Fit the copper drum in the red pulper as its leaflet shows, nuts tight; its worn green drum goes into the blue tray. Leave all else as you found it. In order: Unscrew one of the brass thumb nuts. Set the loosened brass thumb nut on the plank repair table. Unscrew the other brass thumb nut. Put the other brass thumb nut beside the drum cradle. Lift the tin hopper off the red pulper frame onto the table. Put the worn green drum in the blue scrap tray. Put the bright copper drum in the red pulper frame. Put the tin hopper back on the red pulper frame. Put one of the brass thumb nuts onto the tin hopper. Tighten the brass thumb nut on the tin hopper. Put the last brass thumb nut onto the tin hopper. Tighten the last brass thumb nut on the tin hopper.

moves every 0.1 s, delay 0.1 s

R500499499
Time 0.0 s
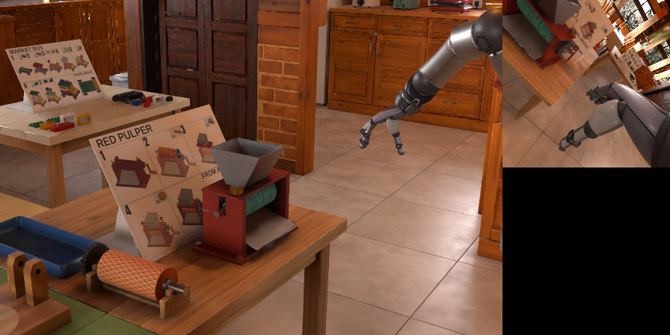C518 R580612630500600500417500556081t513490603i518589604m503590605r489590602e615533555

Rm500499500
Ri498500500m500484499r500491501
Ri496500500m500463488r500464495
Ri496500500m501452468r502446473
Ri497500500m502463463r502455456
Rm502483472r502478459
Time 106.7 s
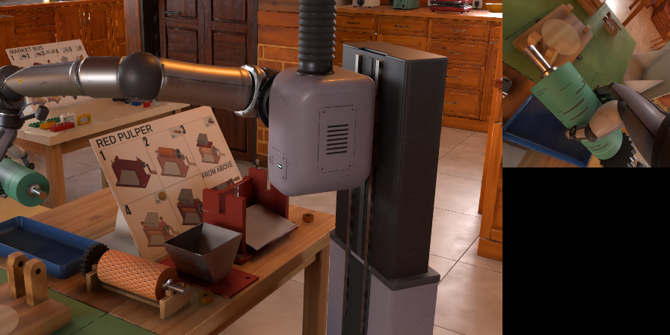C518 R379611562530591528434541438060t513504605i518576605m503577606r489578602e449552542

hold
hold
hold
hold
hold
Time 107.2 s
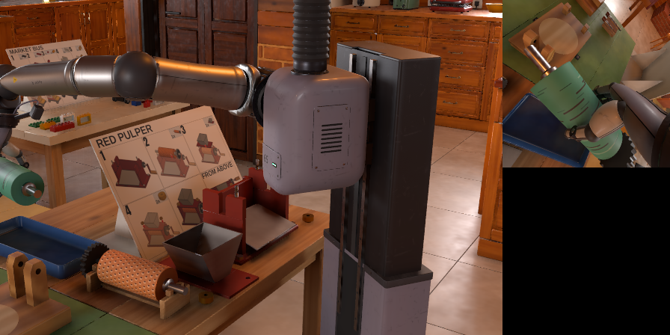C518 R378610562530591529434541438060t513504605i518576605m503577606r489578602e449552543

hold
hold
R503495501
R504496513501496499500t502551483m501485498r501491500
R506498529503491498500
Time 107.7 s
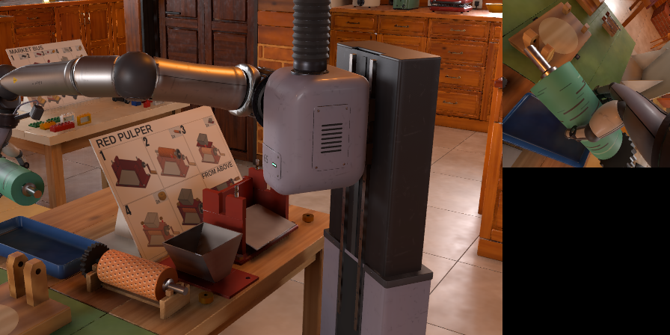C518 R378611563530591529434542437060t513504605i518576605m503577606r489578602e448552543

R508499547505487497500
R509503556505485496500
R509519548505487497500
R507537534504490498500
R505549518503493499500
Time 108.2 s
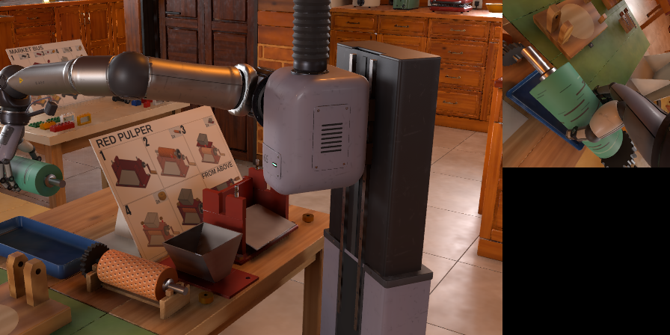C518 R380615581529588538447548430060t510504604i518576605m504577606r490578602e445554550

R503550508
R502542502
R502532501501499500500t506550483r500491500
R502518500
R502507499
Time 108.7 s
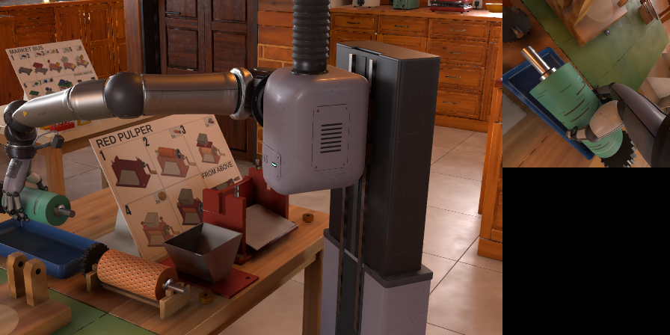C518 R381634584528586542451550429060t511505604i518576605m504577606r490579602e442565554

hold
hold
hold
R503509498
R503523498499499501500
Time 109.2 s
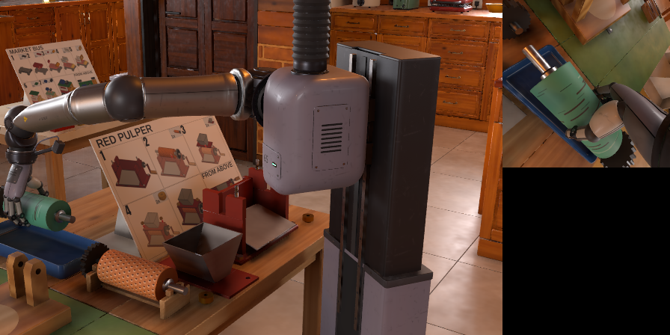C518 R381636584528586542451550429060t512505604i518576605m504577606r490579602e442565554

R504532498
R503532498
R502526498
R502519498
R501513499t506550483m499484498
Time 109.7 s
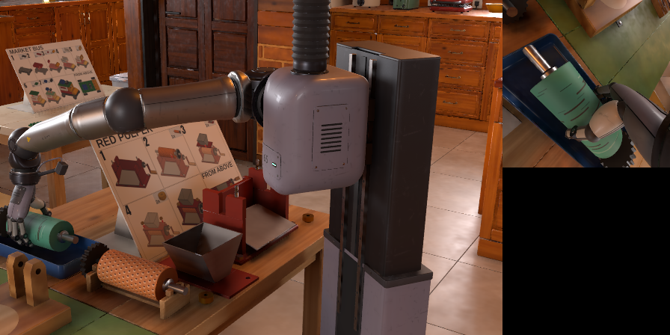C518 R381649584527587541452550428060t512505604i518576605m504577606r490579602e441573556

R502510499
R501505499
hold
hold
hold
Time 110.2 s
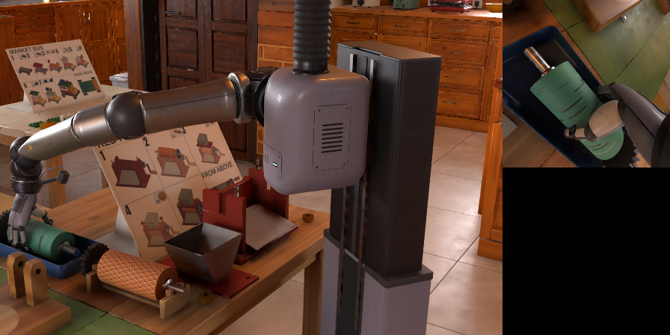C518 R381652584527587541452549428060t514505605i518577605m503577606r489578602e441575557

R501496499
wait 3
R501499499t501544488i499471496m501487498
Rt500520498i500488500m500494499r500497500
Rt500499500i500501500m500501500r500501500
Rt500498500i500502500m500502500r500502500
Rt500497499i500503500m500503500r500503500
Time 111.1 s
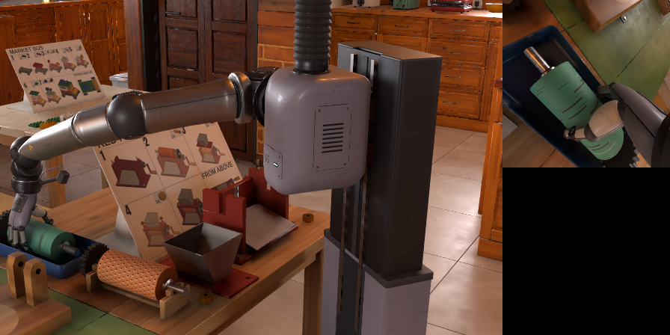C518 R381652584527587541451549428064t514502604i518579605m503578606r489579602e441575557

Rt500497499i500503500m500504500r500504500
Rt500488498i500507500m500512499r500508500
Rt499488499i500507500m500514499
Rt499493500m500514498r500506500
Rt499500501i500499500m500511498r500501500
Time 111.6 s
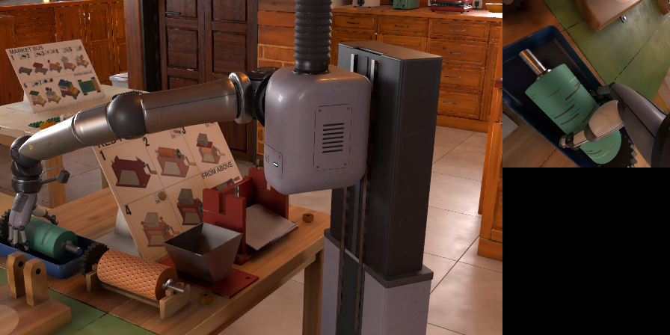C518 R381652585527587541451549428081t513490603i518588605m503586606r489588602e441575557

Rt499503501i500497500m500511497r500497500
Rt499505501
Rt500505501r500498500
Rt500505502
Rt500505502
hold
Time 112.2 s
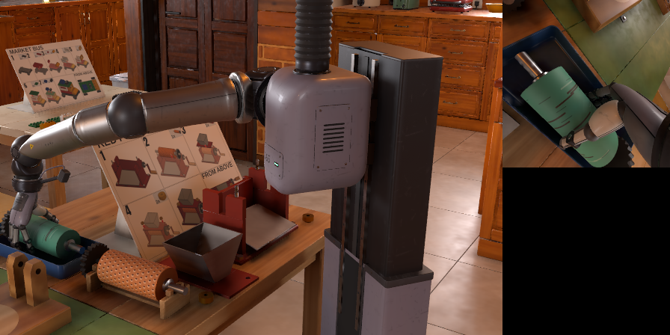C518 R382652585527587541451549428081t513491604i518581607m503590605r489585602e441575557

R500501497t500506502
Rt500507502m501506498
Rt500508502
R498495493
R495486488t499508502m500504499
R491475482t499508502
R489466479m500503499
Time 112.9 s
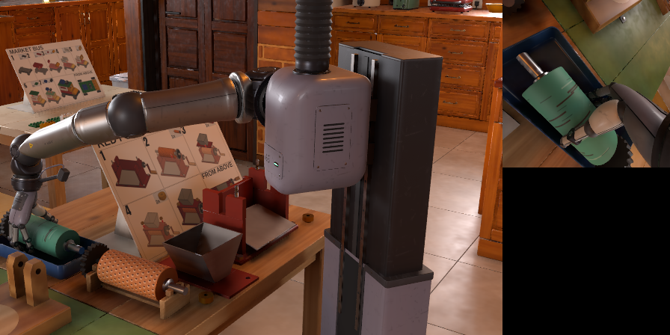C518 R381650584527587541451549428078t512496605i518581607m504592605r489585602e441573556

R489459479t500499500m500503499
R490455482t501495499m500502499
R493448488m500497501
R497441494m500495501
R500436498t500498499m500493501
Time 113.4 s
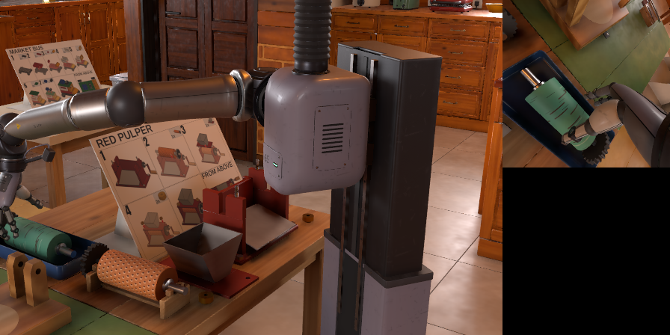C518 R376633577527587541452549428079t513495605i518581607m504593605r489585602e442565554

R501434499i500503499m500493501
R501438499m500495500
R502445499
R502461500
R502477500
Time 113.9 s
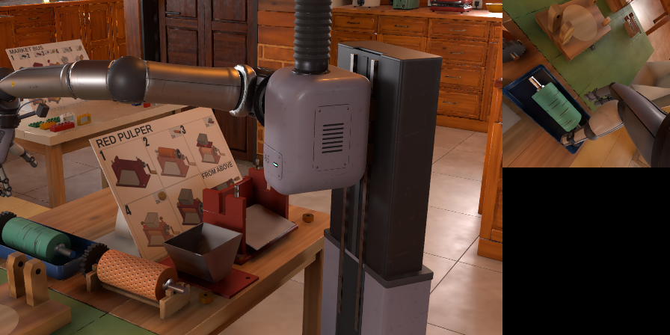C518 R376610576527587541452549428076t513494604i518581607m504585605r489585602e443554554

hold
hold
hold
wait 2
R501499499
hold
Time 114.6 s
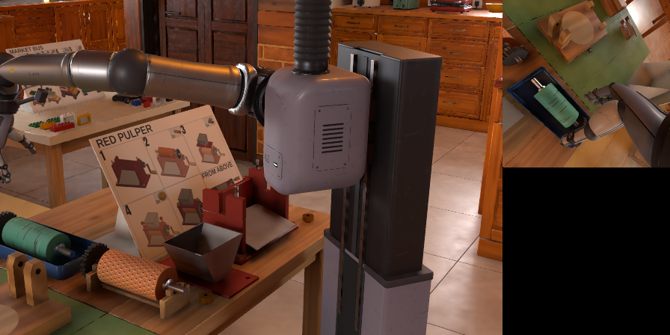C518 R376606577527587541452549428076t513494604i518581607m504585605r489585602e444553554

R500500499
hold
hold
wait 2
B500503499
B499510496
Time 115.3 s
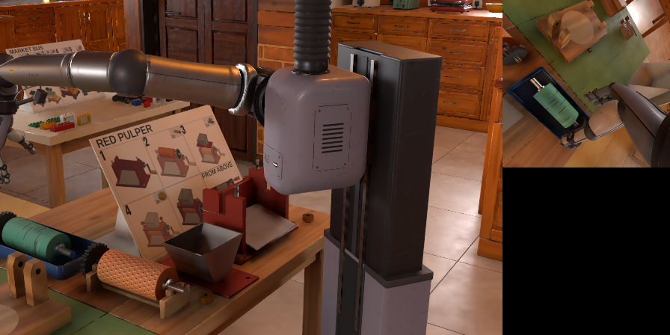C518 R376607576527587541452549428076t513494604i518581607m504585605r489585602e443553554

B497520492
B496529489
B495537486
B494544483
B493551480
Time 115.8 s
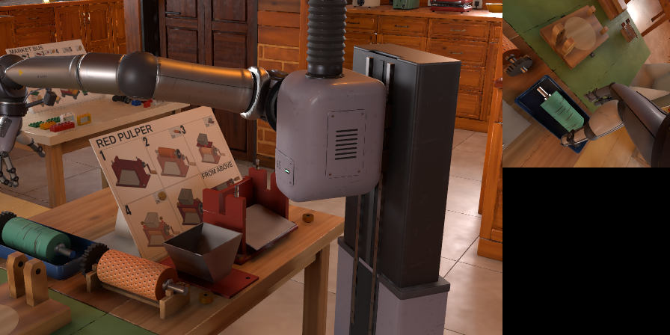C518 R385606569529587540448549430076t513494604i518581607m504585605r489585602e452553544

B493557478
B493562476
B492566474
B492569473
B492571473
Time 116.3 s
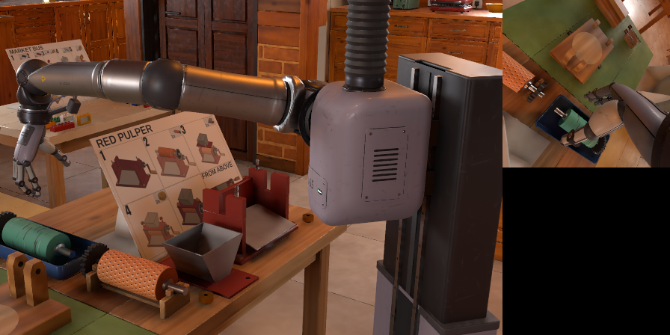C518 R403606553532587537442549435076t513494604i518581607m504585605r489585602e467553522

B492572472
R501499499 B492572472
B492570473
B492567474
B492563475
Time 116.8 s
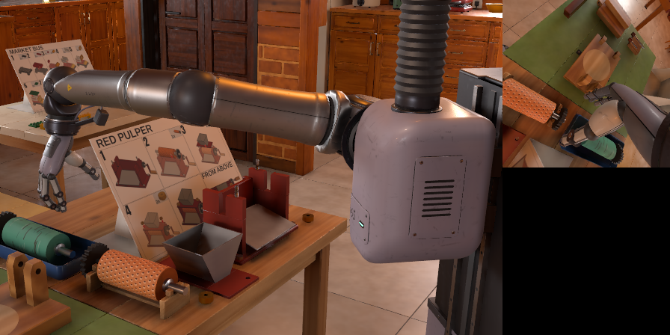C518 R421606533536587534436549441076t513494604i518581607m504585605r489585602e481553496

B493558477
B493553480
B494546482
B495538485
B496530488
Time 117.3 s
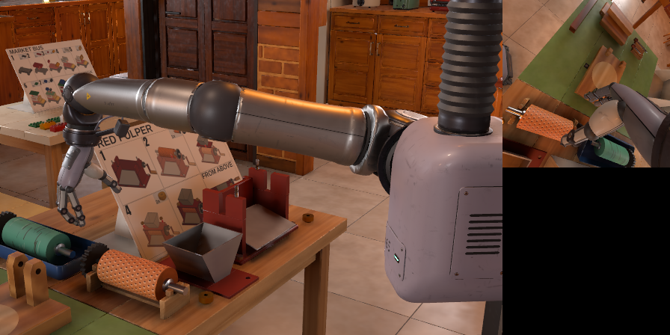C518 R433606517538587531432549446076t513494604i518581607m504585605r489585602e490553476

B497522492
B498513495
hold
hold
hold
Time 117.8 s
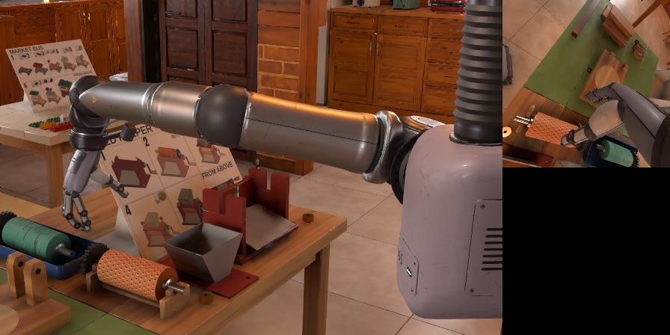C518 R435606514539587530431549447076t513494604i518581607m504585605r489585602e492553472

hold
hold
hold
hold
R504512507499495502500
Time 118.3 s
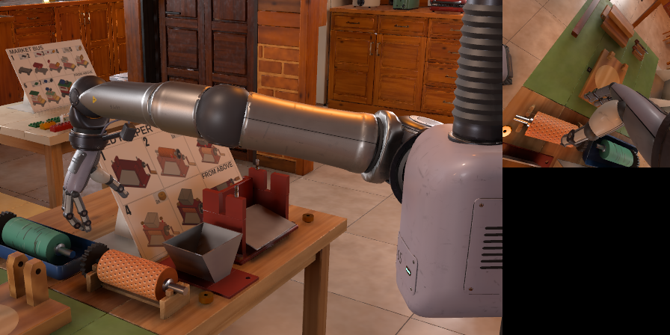C518 R435606514539587530431549447076t513494604i518581607m504585605r489585602e492553472

R507526516497490504500
R510541525495484505500
R511550531493481506500
R512551532493481506500
R511548530493482506500
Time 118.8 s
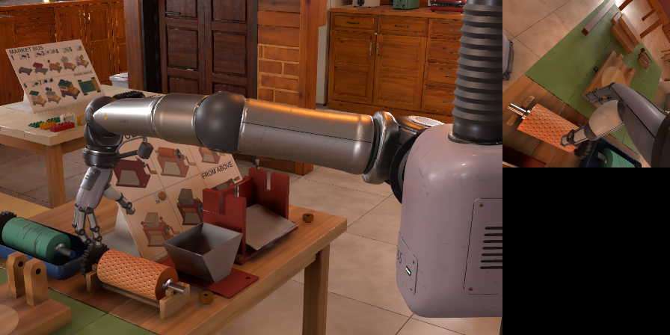C518 R438621523528591531440541431076t513494604i518581607m504585605r489585602e491559479

R509539524494485505500
R507530519496488504500
R505519512
R504510506499496502500
hold
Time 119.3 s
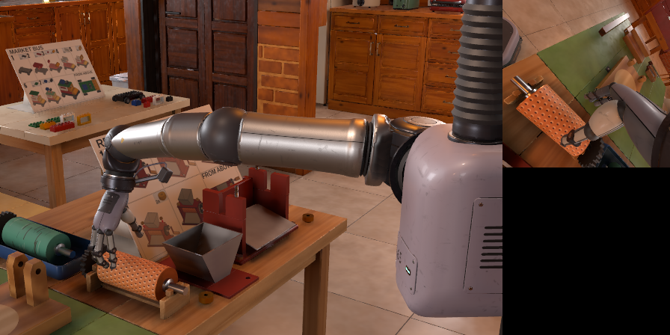C518 R440633531519594529450535421076t513494604i518581607m504585605r489585602e492566488

hold
R501499499
hold
R501500500
R503507503
R505516507500500499500
R506523509
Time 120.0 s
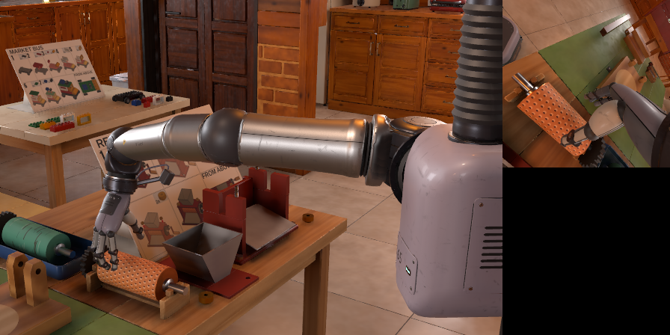C518 R441635531518594529450534420076t513494604i518581607m504585605r489585602e493567489

R507526509
R506527508
R506526508
R506524507
R505520506
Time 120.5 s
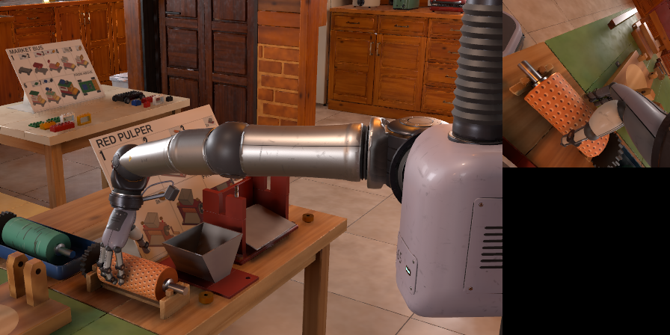C518 R443645535519594529450535420076t513494604i518581607m504585605r489585602e495574495

R504513503
hold
Ri500503498
Ri500503498
Ri500503498
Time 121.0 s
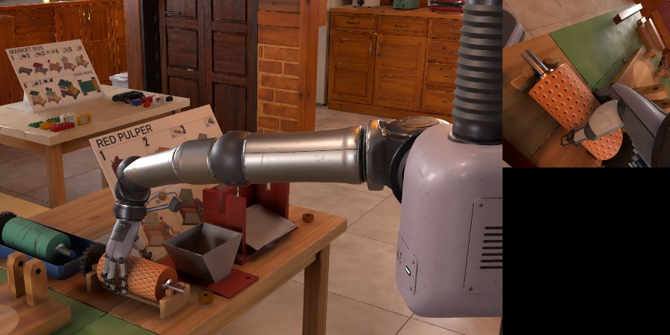C518 R443650536519594529450534420077t513494604i518583606m504585605r489585602e495577496

Ri500503497
Rt500505500i500505498m500496500r500495500
Rt500506500i500503499m500495500
Rt500506500m500495500r500495500
Rt500506500m500495500r500494500
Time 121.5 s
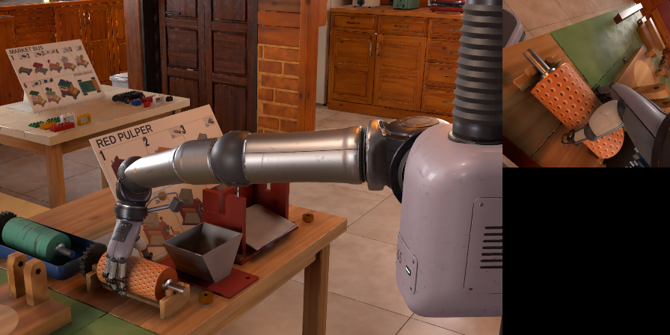C518 R444650537519594529450535420073t513499604i517588604m504581605r489581602e496577496

Rt500506500m500495500r500494500
Rt500506500m500495500r500499500
Rt500511500i500493502m500498500r500498500
Rt501531496i500481503m500492499r500495500
Rt503548488i499471503m500486499r501492500
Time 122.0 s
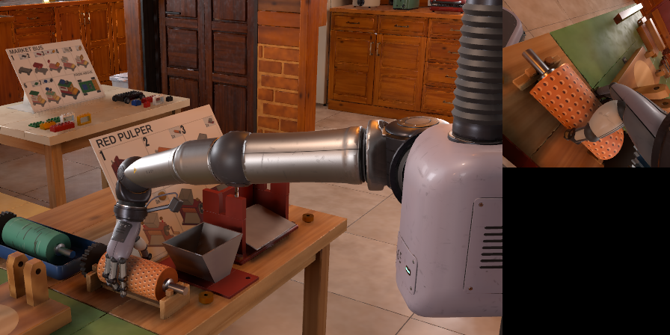C518 R444650537519594529450535420064t513504604i517582606m504578605r489579602e496577496

Rt504551484i499473501m500483498r501490500
Rt505551482i499475499m500481497
Rt505552481i500475499r500490500
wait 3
R500486499
R500473499
